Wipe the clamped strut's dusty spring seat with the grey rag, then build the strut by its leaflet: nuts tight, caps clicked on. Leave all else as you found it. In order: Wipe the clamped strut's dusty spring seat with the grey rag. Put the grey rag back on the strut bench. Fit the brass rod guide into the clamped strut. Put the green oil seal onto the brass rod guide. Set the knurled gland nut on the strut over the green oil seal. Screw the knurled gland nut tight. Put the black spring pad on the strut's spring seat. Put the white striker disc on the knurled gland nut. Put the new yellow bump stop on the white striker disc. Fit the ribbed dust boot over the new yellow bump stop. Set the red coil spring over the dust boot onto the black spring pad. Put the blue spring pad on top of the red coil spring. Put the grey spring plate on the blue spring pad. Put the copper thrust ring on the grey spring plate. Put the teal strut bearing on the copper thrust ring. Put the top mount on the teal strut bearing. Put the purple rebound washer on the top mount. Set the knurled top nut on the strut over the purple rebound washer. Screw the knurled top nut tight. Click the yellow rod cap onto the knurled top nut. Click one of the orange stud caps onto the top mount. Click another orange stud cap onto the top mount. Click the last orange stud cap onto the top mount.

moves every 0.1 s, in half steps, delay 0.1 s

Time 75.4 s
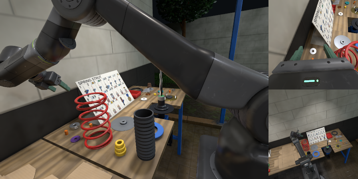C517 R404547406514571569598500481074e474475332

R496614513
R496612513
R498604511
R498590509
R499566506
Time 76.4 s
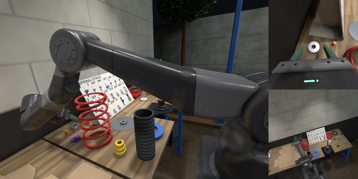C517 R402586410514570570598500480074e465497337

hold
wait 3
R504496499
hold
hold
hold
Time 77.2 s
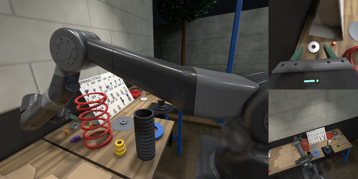C517 R403586410514571570598500480074e465497337

R505520517500502500500
R510542533
R510554533
R506550521
R504544509
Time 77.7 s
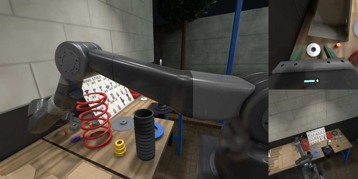C517 R404595416515571569598500479074e464503341

R503534504
R502518500
hold
hold
R502496500498500500460
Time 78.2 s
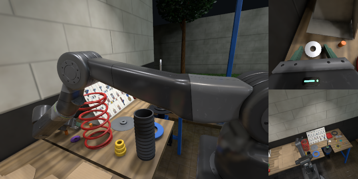C517 R404601417515571569598500479074e464509342

R502498500498500500460
R502498500500500500460
R502498498500500500460
R502498498500500500490
R502498500500500500490
R502498500500500500490
hold
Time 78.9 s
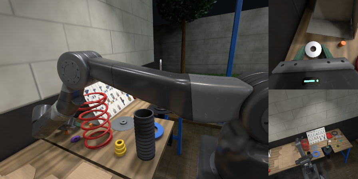C517 R404601417515571569598500479058e464509342

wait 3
R502468498
R503436493
R505408485
R507398474
R508388464
R509386458
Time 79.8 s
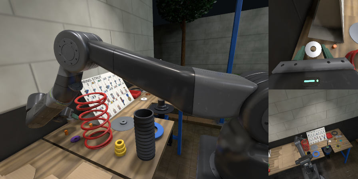C517 R405581412514571569598500479058e468490338

R510384455
R512386455
R517388450500498500500
R527394446
R540400442
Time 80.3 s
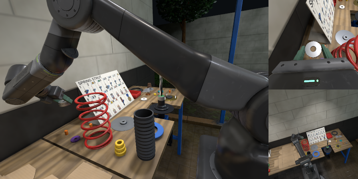C517 R408551400514571569598500480058e478467328

R551412436
R569428430500498500500
R583444430
R591454432500498498500
R594460434500498498500
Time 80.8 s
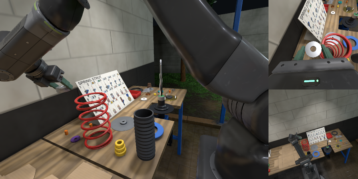C517 R423532383512571569598501482058e493448319

R596460434
R598460435500498500500
R601458439
R601458439
R599458439500500498500
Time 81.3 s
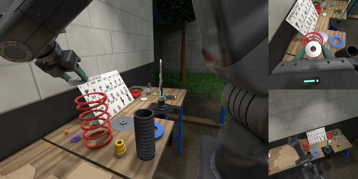C517 R451520364511571570599500484058e524429308

R599458441
R599458441500498500500
R597458442
R592460447
R579466455
